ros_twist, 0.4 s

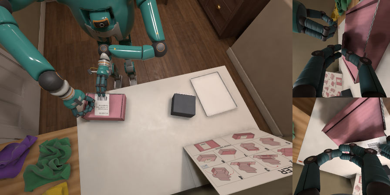R 644 -58 115, 21 19 -96, -78 63 -4, 0, tips 0 -7 129, 12 3 130, -12 3 130. L 558 2 116, 96 -10 -27, -27 2 -96, 0, tips 0 8 145, 12 -6 146, -12 -6 147. Base. Camera 836 217 751, -36 2 -93, 7 100 0

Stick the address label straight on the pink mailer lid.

right_twist: {linear: {x: 0.003, y: 0.081, z: -0.080}, angular: {x: 0.00, y: 0.00, z: -0.03}}
right_gripper: {position: 0.000}
right_thumb: {thumb_x: 0.000, thumb_y: 0.000, thumb_z: 0.000}
right_index: {index_x: 0.000, index_y: 0.000, index_z: 0.000}
right_middle: {middle_x: 0.000, middle_y: 0.000, middle_z: 0.000}
left_twist: {linear: {x: -0.012, y: 0.002, z: -0.046}, angular: {x: 0.03, y: 0.30, z: 0.00}}
left_gripper: {position: 0.000}
left_thumb: {thumb_x: 0.000, thumb_y: 0.000, thumb_z: 0.000}
left_index: {index_x: 0.000, index_y: 0.000, index_z: 0.000}
left_middle: {middle_x: 0.000, middle_y: 0.000, middle_z: 0.000}
cmd_vel: {linear: {x: 0.000, y: 0.000}, angular: {z: 0.000}}
